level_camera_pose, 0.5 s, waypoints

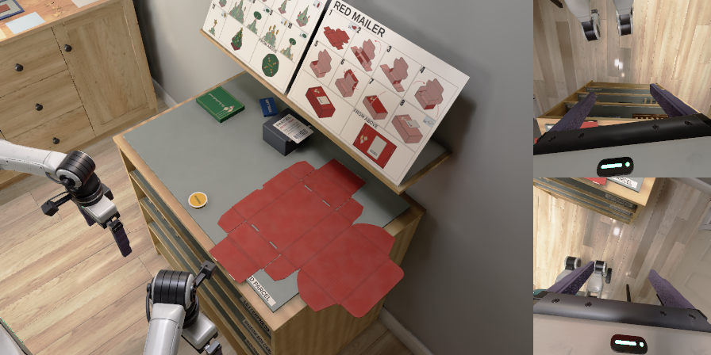R -157 985 351, 0 100 0, 76 0 -65, 128. L -401 1019 639, 0 100 0, -76 0 65, 128. Base. Camera 1190, 0 78 63, 100 1 0
R461746338500600500576500435128 L400755410500600500424500565128 B500500500

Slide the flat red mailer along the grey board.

B539495377
